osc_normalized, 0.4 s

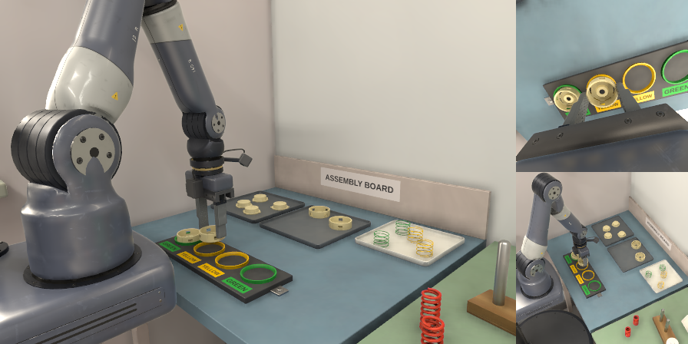R 341 79 60, 1 0 -100, 0 -100 0, 54. Base. Camera -101 -600 365, 63 74 -23, 76 -65 -4

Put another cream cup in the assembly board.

[-0.043, 0.019, -0.033, 0.000, 0.000, 0.000, 0.07, 0.000, 0.000, 0.000]
